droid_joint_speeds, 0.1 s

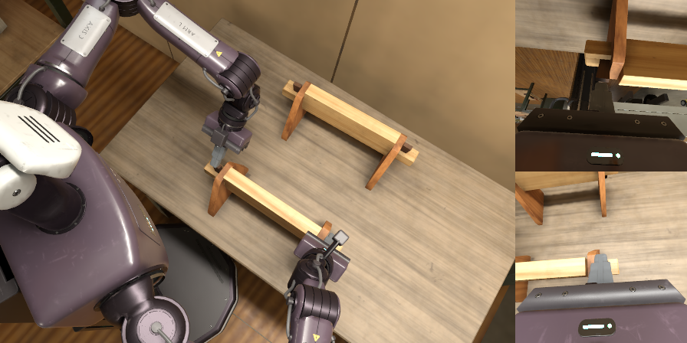R joints 75 86 -95 131 -34 -25 -82, 466 -240 1005, 60 24 -77, 37 -93 0, 0. L joints 100 33 -114 104 -68 40 3, 337 81 1003, -56 -23 -80, 38 -93 0, 0. Torso joints 807. Base. Camera 220 -295 2017, 18 28 -94, 84 -54 0

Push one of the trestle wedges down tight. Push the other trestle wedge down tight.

[-0.13, -0.06, -0.08, -0.09, 0.22, -0.06, -0.15, 1.00, -0.13, -0.04, -0.07, -0.10, 0.07, -0.10, -0.07, 1.00, 0.001, 0.000, 0.000, 0.00]
